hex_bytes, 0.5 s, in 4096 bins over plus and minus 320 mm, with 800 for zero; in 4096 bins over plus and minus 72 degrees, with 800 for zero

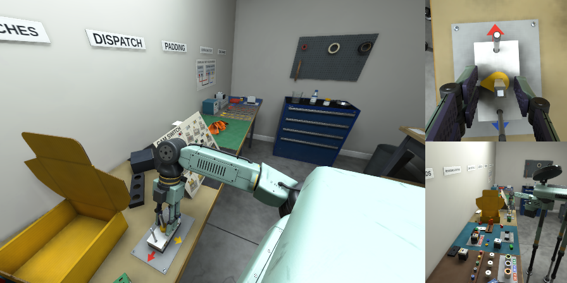R -154 462 274, -15 94 -31, -90 0 44, 42. Base. Camera 524, 0 50 87, 100 0 0

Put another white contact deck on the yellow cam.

80E8007DC800800800A6B800800800
